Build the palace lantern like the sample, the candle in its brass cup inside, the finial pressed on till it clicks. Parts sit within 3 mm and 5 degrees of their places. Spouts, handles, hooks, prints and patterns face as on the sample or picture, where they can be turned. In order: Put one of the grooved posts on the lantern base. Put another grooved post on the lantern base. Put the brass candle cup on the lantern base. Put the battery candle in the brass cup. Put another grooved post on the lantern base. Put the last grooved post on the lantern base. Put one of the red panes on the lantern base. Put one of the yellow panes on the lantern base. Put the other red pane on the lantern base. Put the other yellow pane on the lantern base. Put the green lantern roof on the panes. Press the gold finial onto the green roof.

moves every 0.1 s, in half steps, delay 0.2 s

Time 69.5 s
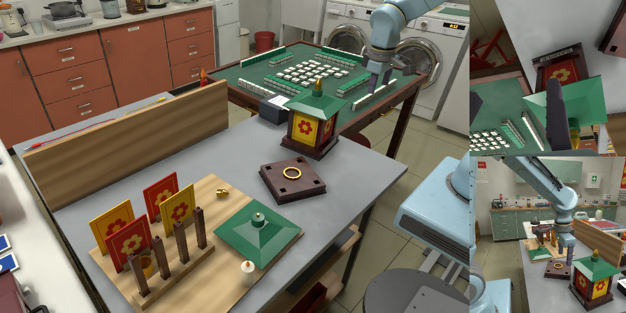C537 R597602462499600500426499433072e650507419

hold
R500494500
R500480500e500482500
R500464500e500464500
R500454500e500456500
R500452500e502456499
R500458500e500458500
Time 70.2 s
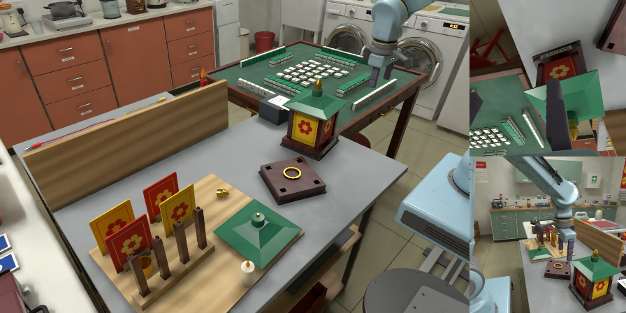C537 R597596462499600500426499433072e650503419

R500468500e495460503
R500484500e495474503
hold
hold
hold
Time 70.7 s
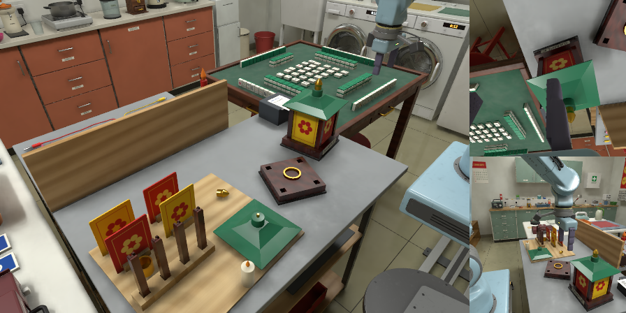C537 R597588462499600500426499433072e650492419

hold
hold
R500500500 B500504500
B500513500
B500524500
B500534500
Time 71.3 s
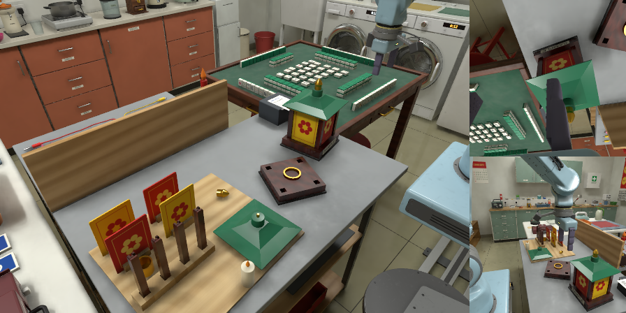C537 R596588462499600500426499433072e649492419

B500542500
B500550500
B500556500
B500561500
B500564500
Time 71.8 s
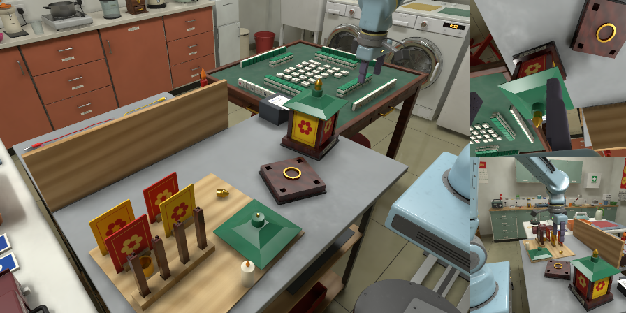C537 R583588449499600500426499433072e635492406

B500565500
B500567500
B500564500
B500562500
B500557500
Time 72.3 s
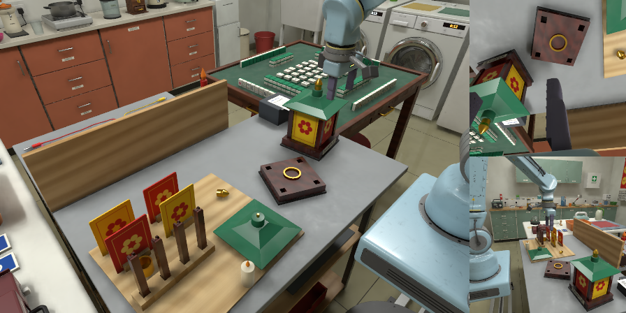C537 R557588426499600500426499433072e610492383

B500551500
B500544500
B500535500
B500527500
B500518500
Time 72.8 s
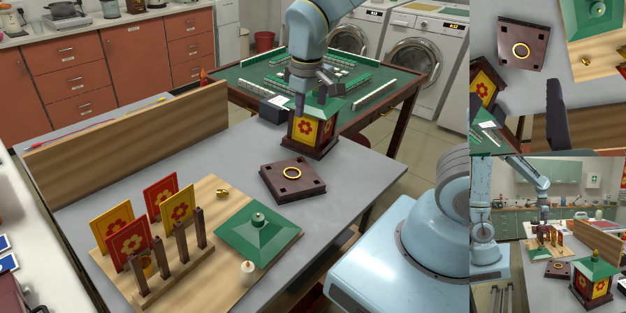C537 R533588404499600500426499433072e588492363

hold
hold
hold
hold
hold
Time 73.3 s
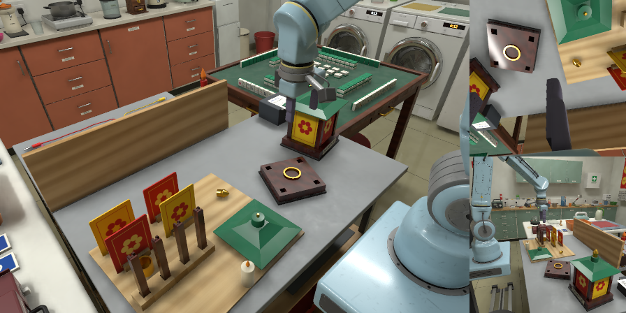C537 R529588401499600500426499433072e582492357

hold
E499500
E483499
E455496
E424494
E405492
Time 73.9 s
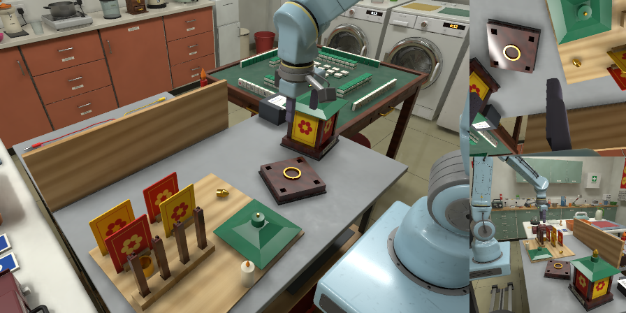C537 R529588400499600500426499433072e582492357

E406492
E428494
hold
hold
hold
